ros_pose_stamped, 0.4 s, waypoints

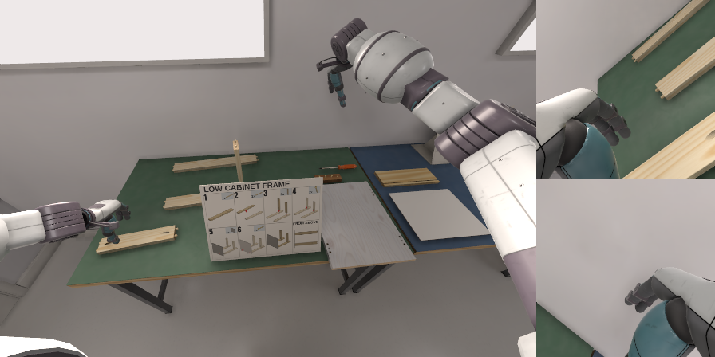R 964 -270 1197, 3 -37 -93, 100 9 0, 119, tips 27 -10 153, 34 131 153, 9 131 155. L 461 556 914, -4 16 -99, -97 -26 -1, 74, tips 21 -11 153, 33 -105 155, 9 -105 155. Base. Head 2 46. Camera 125 3 1538, 70 3 -72, 4 -100 0
right_pose: {position: {x: 0.9637, y: -0.2701, z: 1.1969}, orientation: {x: 0.663, y: 0.725, z: -0.129, w: 0.138}}
right_gripper: {position: 0.1190}
right_thumb: {thumb_x: 0.0273, thumb_y: -0.0102, thumb_z: 0.1530}
right_index: {index_x: 0.0337, index_y: 0.1307, index_z: 0.1534}
right_middle: {middle_x: 0.0091, middle_y: 0.1308, middle_z: 0.1546}
left_pose: {position: {x: 0.4613, y: 0.5563, z: 0.9137}, orientation: {x: -0.790, y: 0.607, z: 0.064, w: 0.054}}
left_gripper: {position: 0.0740}
left_thumb: {thumb_x: 0.0215, thumb_y: -0.0110, thumb_z: 0.1533}
left_index: {index_x: 0.0334, index_y: -0.1054, index_z: 0.1547}
left_middle: {middle_x: 0.0088, middle_y: -0.1053, middle_z: 0.1546}
base: {forward: 0.0000, left: 0.0000, turn_left: 0.000}
head: {pan: 0.036, tilt: 0.802}

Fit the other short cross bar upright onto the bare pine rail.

right_pose: {position: {x: 0.9638, y: -0.2699, z: 1.1966}, orientation: {x: 0.663, y: 0.724, z: -0.129, w: 0.138}}
right_thumb: {thumb_x: 0.0210, thumb_y: -0.0141, thumb_z: 0.1516}
right_index: {index_x: 0.0334, index_y: 0.1303, index_z: 0.1538}
right_middle: {middle_x: 0.0092, middle_y: 0.1304, middle_z: 0.1547}
left_pose: {position: {x: 0.4615, y: 0.5564, z: 0.8809}, orientation: {x: -0.790, y: 0.607, z: 0.064, w: 0.054}}
left_gripper: {position: 0.0678}
left_thumb: {thumb_x: 0.0215, thumb_y: -0.0131, thumb_z: 0.1533}
left_index: {index_x: 0.0334, index_y: -0.1043, index_z: 0.1547}
left_middle: {middle_x: 0.0088, middle_y: -0.1042, middle_z: 0.1546}
base: {forward: 0.0002, left: -0.0001, turn_left: 0.000}
